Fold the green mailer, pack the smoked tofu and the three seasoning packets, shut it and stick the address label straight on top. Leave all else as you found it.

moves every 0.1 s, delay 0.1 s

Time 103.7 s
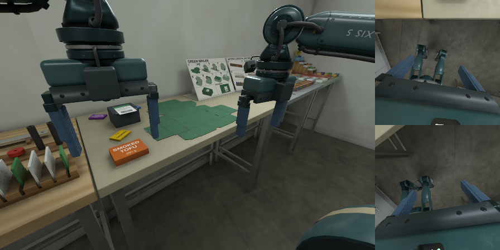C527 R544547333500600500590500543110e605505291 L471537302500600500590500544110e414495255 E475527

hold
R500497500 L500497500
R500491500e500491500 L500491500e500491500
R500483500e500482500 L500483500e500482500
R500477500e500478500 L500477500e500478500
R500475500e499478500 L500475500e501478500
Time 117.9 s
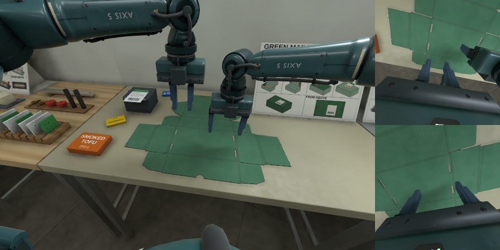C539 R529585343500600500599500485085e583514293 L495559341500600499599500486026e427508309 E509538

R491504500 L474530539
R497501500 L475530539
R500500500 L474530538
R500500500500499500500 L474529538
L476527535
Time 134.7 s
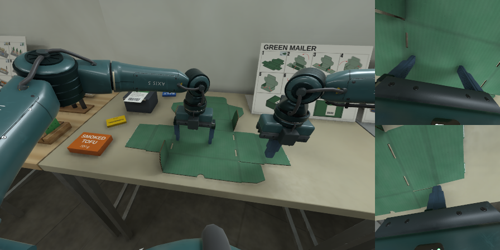C538 R560588323500600501599500487000e613514273 L505596346501600500599499485105e437527318 E509538

R500518481
R500519495
R500516501
R500512502
R500507501
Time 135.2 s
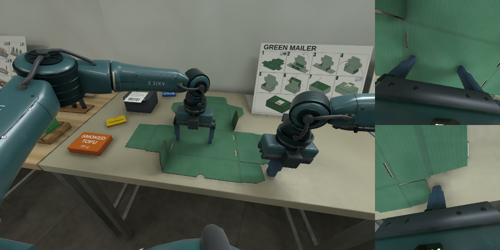C538 R560596312500600500599500487000e617518269 L505596346501600500599499485105e437527318 E509538

hold
hold
R495503501
R490501501
R489501502500500500500
R493499503
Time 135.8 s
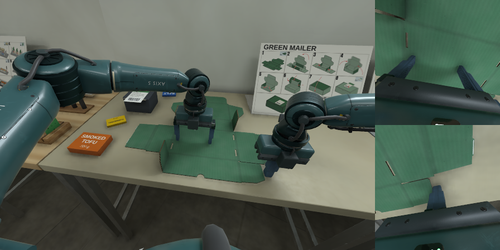C538 R557596312500600500599500487000e616518271 L505596346501600500599499485105e437527318 E509538

R494491503e496492501
R492482503
R489479503
R489482503 L500514500
R501496502
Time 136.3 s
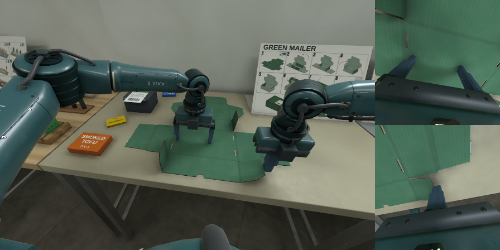C538 R555589313501600500599499486000e614514272 L505596346501600500599500485105e437527318 E509538

R514511500
R515520500
R506522501
R495514502e495502507
R490502503
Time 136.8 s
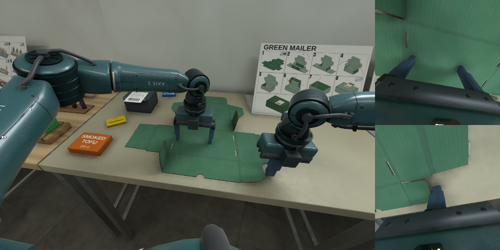C538 R559595312500600500599500486000e617517270 L505596346501600500599499485105e437527318 E509538

R490489503
R490480503
R485477504
R479479505
R471485506500500504500
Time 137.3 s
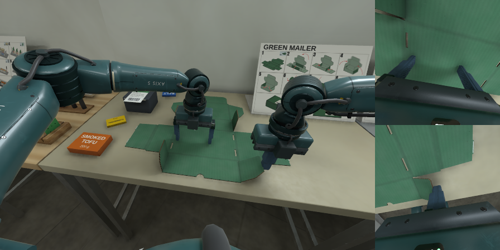C538 R552587313501600500599499486000e613513272 L505596346501600500599500485105e437527318 E509538

R465492507501500507500e485494512
R464500507501499509500
R466505506501500511500
R472514505501500512500
R478520505502500511500
